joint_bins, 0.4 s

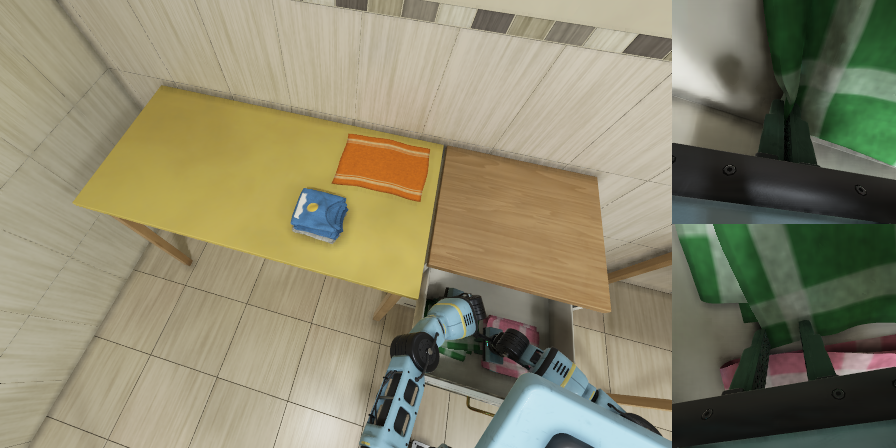R joints 95 26 -89 85 -113 72 -33, 518 -109 589, 0 8 -100, 100 7 1, 30. L joints 110 -6 -119 43 80 -69 -32, 632 65 605, 19 30 -94, -98 3 -18, 3. Torso joints 302. Base. Camera 311 373 1787, 41 12 -90, 28 -96 -1

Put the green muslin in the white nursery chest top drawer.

128 128 128 130 128 129 129 28 128 128 128 128 128 128 128 3 128 128 128 128
